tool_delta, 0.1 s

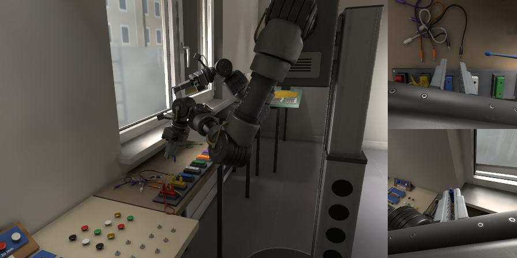R -75 139 1093, -92 36 -15, -17 -2 98, 8. L -105 389 1008, -31 94 10, 57 10 81, 22. Base. Camera 1235, -1 27 96, 100 2 0

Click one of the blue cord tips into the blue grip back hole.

R491501503499498500492
